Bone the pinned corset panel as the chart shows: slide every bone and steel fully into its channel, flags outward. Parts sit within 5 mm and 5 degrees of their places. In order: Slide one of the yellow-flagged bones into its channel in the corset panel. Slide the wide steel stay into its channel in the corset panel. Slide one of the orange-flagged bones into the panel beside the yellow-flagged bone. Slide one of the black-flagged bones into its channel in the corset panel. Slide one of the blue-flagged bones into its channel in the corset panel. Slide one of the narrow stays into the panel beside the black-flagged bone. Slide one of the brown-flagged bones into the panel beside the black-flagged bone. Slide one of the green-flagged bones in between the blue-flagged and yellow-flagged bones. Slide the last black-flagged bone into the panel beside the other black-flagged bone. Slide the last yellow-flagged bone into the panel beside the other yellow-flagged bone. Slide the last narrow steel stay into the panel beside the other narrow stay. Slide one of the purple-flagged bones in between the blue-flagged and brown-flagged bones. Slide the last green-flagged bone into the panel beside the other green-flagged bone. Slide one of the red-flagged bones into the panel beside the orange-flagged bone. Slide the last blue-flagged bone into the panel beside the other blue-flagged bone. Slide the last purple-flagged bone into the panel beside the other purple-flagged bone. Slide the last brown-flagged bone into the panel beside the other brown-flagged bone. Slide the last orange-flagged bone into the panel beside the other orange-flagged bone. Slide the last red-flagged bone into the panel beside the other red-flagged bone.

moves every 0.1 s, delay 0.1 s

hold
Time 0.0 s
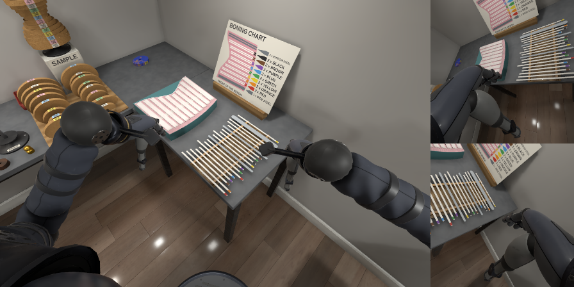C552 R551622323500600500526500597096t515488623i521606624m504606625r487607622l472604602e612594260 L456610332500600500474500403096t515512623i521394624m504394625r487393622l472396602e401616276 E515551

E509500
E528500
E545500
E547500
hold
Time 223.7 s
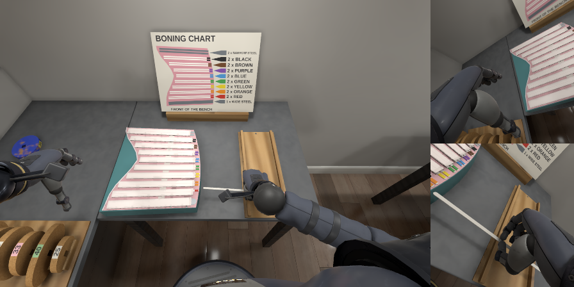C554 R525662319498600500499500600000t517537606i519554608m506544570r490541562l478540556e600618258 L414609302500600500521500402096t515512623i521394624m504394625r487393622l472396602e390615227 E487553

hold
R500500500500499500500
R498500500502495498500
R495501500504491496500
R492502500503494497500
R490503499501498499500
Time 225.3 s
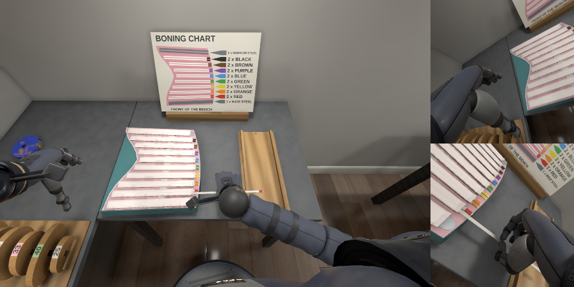C554 R503666318502600502490498599000t517537606i519554608m506544570r490541562l478540556e580627262 L414609302500600500521500402096t515512623i521394624m504394625r487393622l472396602e390615227 E487553

R470500500499500500500e472505509
R471500499
R482500499
hold
hold
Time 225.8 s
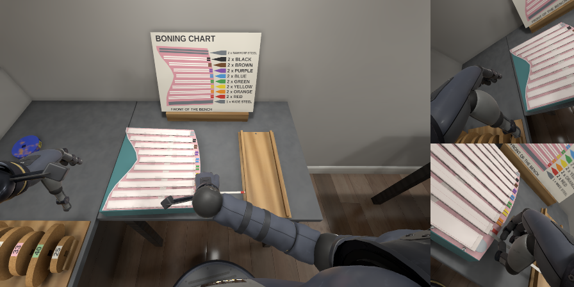C554 R489666318502600500490500600000t517537606i519554608m506544570r490541562l478540556e566630265 L414609302500600500521500402096t515512623i521394624m504394625r487393622l472396602e391615227 E487553

hold
Rt500501500
Ri500499500
Rt500499500i500501500
Rt500498500i500503500
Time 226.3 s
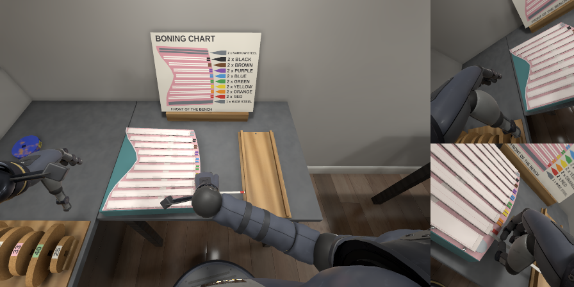C554 R489666318502600500490500600000t517537607i519554608m506544570r490541562l478540556e566630265 L414609302500600500521500402096t515512623i521394624m504394625r487393622l472396602e390615227 E487553

Rt500497500
Rt500499500i499504500m500500501r500500501l500500501
Rm500500502r500500502l500500502
Rm500500502l501499502
R501500500m500500502r500500502l500500501
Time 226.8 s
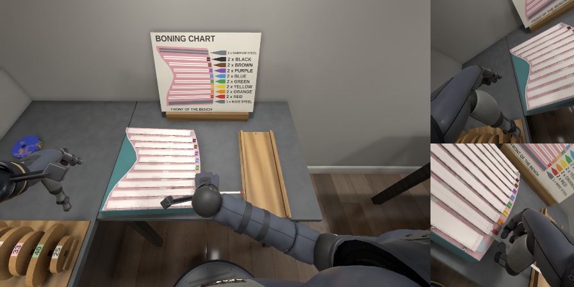C554 R489666318502600500490500600001t517535606i518559608m506544572r490541564l478540558e566630265 L414609302500600500521500402096t515512623i521394624m504394625r487393622l472396602e390615227 E487553

R504499500m500500502r500500502l500500501
R510498500499500500500l500500501
R522495501494501500500
R535493502488503500500
R545495500487503500500
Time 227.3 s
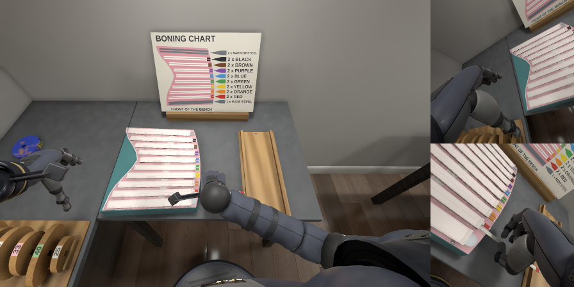C554 R498664318502600491492509599001t517535606i518559608m506543574r490540566l478539559e572629265 L414609302500600500521500402096t515512623i521394624m504394625r487393622l472396602e391615227 E487553

R550498498488503500500e538489498
R552500496489503500500e542486496
R552501495490503499500e540484493
R546502495490502499500
R537502497491502500500
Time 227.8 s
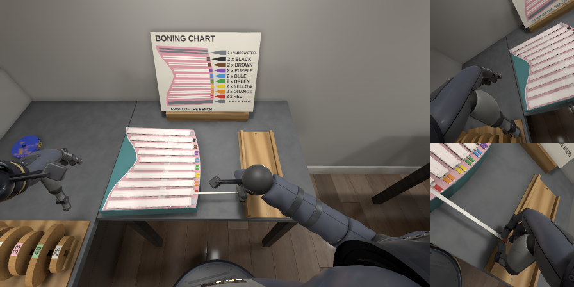C554 R523664315501596473497527596001t517535606i518559608m506543574r490540566l478539559e589623263 L414609302500600500521500402096t515512623i521394624m504394625r487393622l472396602e390615227 E487553

R520505499
R504507500
R491505499
R483502499
R473500499
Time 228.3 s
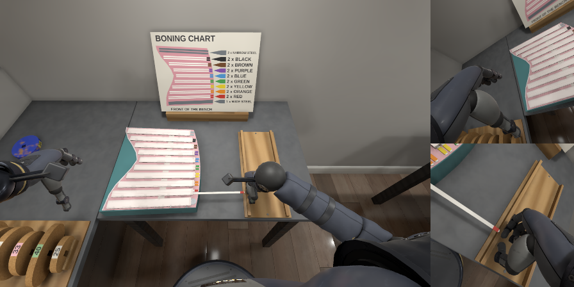C554 R527666314500594467498533594001t517535606i518559608m506543574r490540566l478539559e595620261 L414609302500600500521500402096t515512623i521394624m504394625r487393622l472396602e390615227 E487553

R463499499
R458499499
R457499499
R456498499
R457498499e462507513
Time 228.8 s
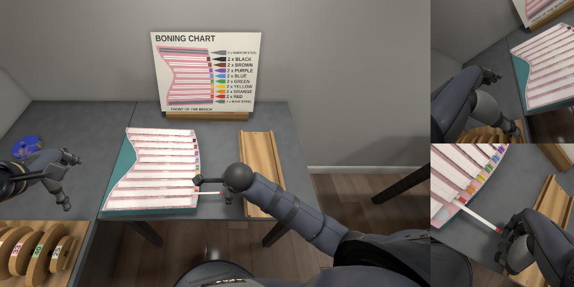C554 R507666314501594467498533594001t517535606i518559608m506543574r490540566l478539559e578627266 L414609302500600500521500402096t515512623i521394624m504394625r487393622l472396602e390615227 E487553

R461499499e466504512
R467499499
R475498499
R483497499500500500500
R490498499
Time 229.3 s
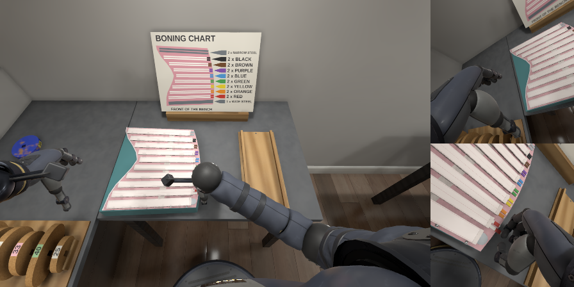C554 R488665314501594467498533594001t517535606i518559608m506543574r490540566l478539559e559630271 L414609302500600500521500402096t515512623i521394624m504394625r487393622l472396602e390615227 E487553

R494499500
R496500500
R496500500
R497501500
hold
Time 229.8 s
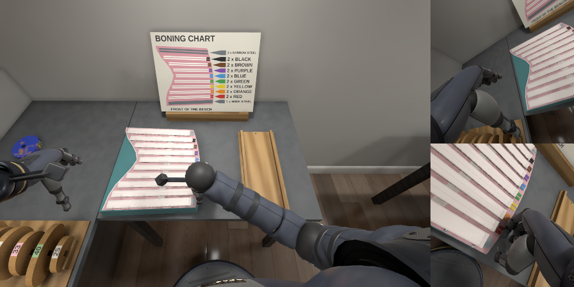C554 R486664314501595467498533595001t517535606i518559608m506543574r490540566l478539559e557630272 L414609302500600500521500402096t515512623i521394624m504394625r487393622l472396602e390615227 E487553

R499502499
hold
hold
R506495499t500495500i499507500
R513488500t499486500i498517500e515496509
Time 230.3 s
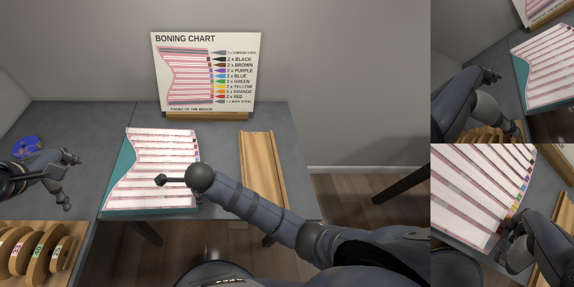C554 R486664314501595468498532595001t517535606i518559608m506543574r490540566l478539559e557630272 L414609302500600500521500402096t515512623i521394624m504394625r487393622l472396602e390615227 E487553

R525479505502500500500t498480504i497522503e528491515
R536472510505500500500t497484510i497523515e534490512
R542472516508501500500t499481516i499521517
R543475520509501500500t501475513i500523509
R543478522510501500500t502477506i501515501
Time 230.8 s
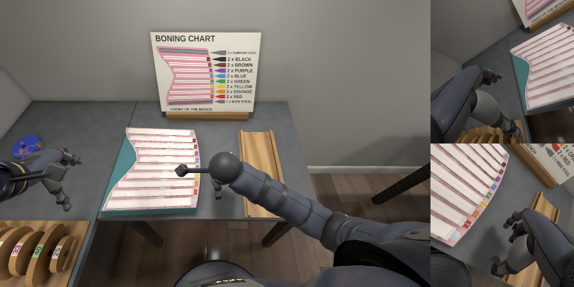C554 R505650320500598478499522598053t515503624i515598625m506544574r490540566l478539559e575625276 L414609302500600500521500402096t515512623i521394624m504394625r487393622l472396602e390615227 E487553

R543479524511501500500t500486500
R543480524512501500500t499494499
R540482522511501500500e540481496
R531486516508501500500
R520491510505501500500
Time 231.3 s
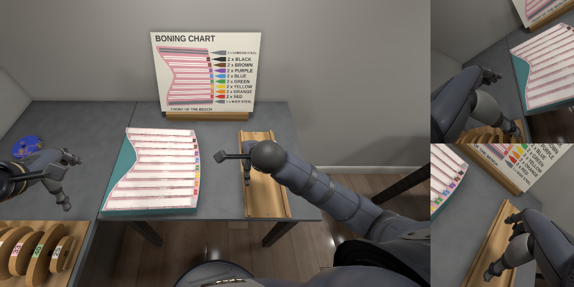C554 R525641332500600496501504600072t515488623i515605624m506544574r490540566l478539559e592618275 L414609302500600500521500402096t515512623i521394624m504394625r487393622l472396602e390615227 E487553

R509495505503500500500
hold
hold
hold
hold
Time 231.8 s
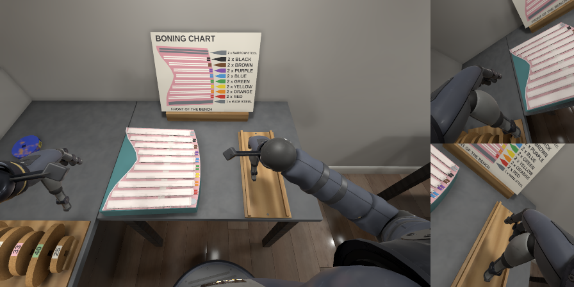C554 R529639334500600500501500600071t515488623i515605624m506544574r490540566l478539559e598615273 L414609302500600500521500402096t515512623i521394624m504394625r487393622l472396602e390615227 E487553

hold
hold
hold
hold
hold
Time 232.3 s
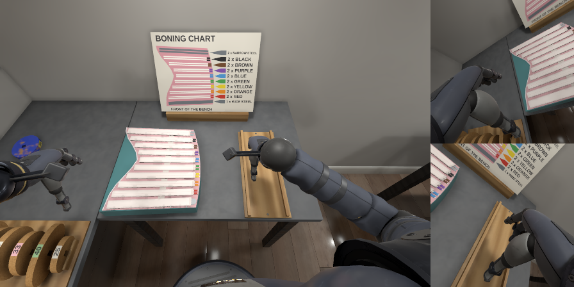C554 R529639334500600500501500600071t515488623i515605624m506544574r490540566l478539559e598615273 L414609302500600500521500402096t515512623i521394624m504394625r487393622l472396602e390615227 E487553

done
